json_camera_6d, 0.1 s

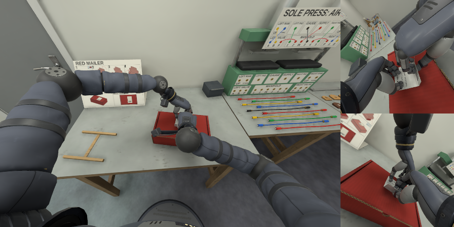R 57 59 549, 5 41 91, 11 -91 40, 0, tips 15 42 123, 21 56 124, 4 55 126, -12 50 121, -27 54 109. L 63 25 608, 2 74 67, -100 5 -2, 22, tips 15 -29 124, 21 -65 125, 4 -67 124, -12 -69 121, -27 -71 109. Base. Head 6 46. Camera 545, 0 -70 -72
{"right": {"position": [0.057, 0.059, 0.549], "rotation": [-0.993, -0.082, 0.090, 0.111, -0.908, 0.403], "gripper": 0.000, "thumb": [0.015, 0.042, 0.123], "index": [0.021, 0.056, 0.124], "middle": [0.004, 0.055, 0.126], "ring": [-0.012, 0.050, 0.121], "little": [-0.027, 0.054, 0.109]}, "left": {"position": [0.063, 0.025, 0.608], "rotation": [0.053, 0.670, -0.740, -0.998, 0.053, -0.024], "gripper": 0.022, "thumb": [0.015, -0.029, 0.124], "index": [0.021, -0.065, 0.125], "middle": [0.004, -0.067, 0.124], "ring": [-0.012, -0.069, 0.121], "little": [-0.027, -0.071, 0.109]}, "base": [0.000, 0.000, 0.000], "head": [0.100, 0.801]}

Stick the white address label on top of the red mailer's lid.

{"right": {"position": [0.056, 0.061, 0.548], "rotation": [-0.993, -0.082, 0.090, 0.112, -0.908, 0.405], "gripper": 0.000, "thumb": [0.015, 0.041, 0.123], "index": [0.021, 0.058, 0.124], "middle": [0.004, 0.056, 0.125], "ring": [-0.012, 0.052, 0.121], "little": [-0.027, 0.055, 0.109]}, "left": {"position": [0.062, 0.028, 0.611], "rotation": [0.052, 0.665, -0.745, -0.998, 0.050, -0.025], "gripper": 0.024, "thumb": [0.015, -0.028, 0.124], "index": [0.021, -0.067, 0.125], "middle": [0.004, -0.068, 0.125], "ring": [-0.012, -0.069, 0.121], "little": [-0.027, -0.071, 0.109]}, "base": [0.000, 0.000, 0.000], "head": [0.100, 0.801]}
